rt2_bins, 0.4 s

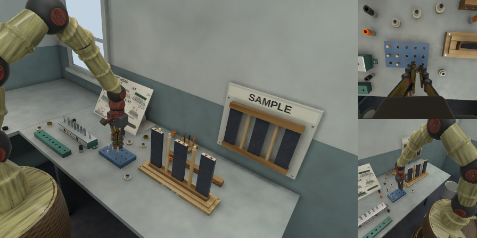R 542 -46 110, 0 0 -100, -10 -99 0, 9. Base. Camera -218 -688 812, 80 35 -48, 44 -89 9

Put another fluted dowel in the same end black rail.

0 139 89 189 129 127 150 243 128 128 128
